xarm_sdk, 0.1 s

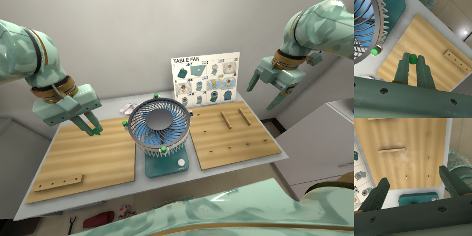R 386 -382 1072, 0 0 -100, -99 -11 0, 92. L 374 180 1069, -13 -5 -99, -38 92 1, 14. Base. Camera 139 -17 1366, 59 -13 -79, -22 -98 0
right.set_servo_cartesian([386.2, -381.8, 1072.0, 179.7, -0.1, -83.4])
right.set_gripper_position(711)
left.set_servo_cartesian([374.3, 180.4, 1069.3, 179.6, -7.9, -157.4])
left.set_gripper_position(110)
base.move(0.0, 0.0, 0.0)

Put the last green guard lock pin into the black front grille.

right.set_servo_cartesian([386.0, -381.7, 1072.1, 179.8, 0.0, -83.4])
left.set_servo_cartesian([382.0, 117.2, 1072.9, 180.0, -8.2, -157.9])
left.set_gripper_position(77)
base.move(0.0, -0.1, 0.0)
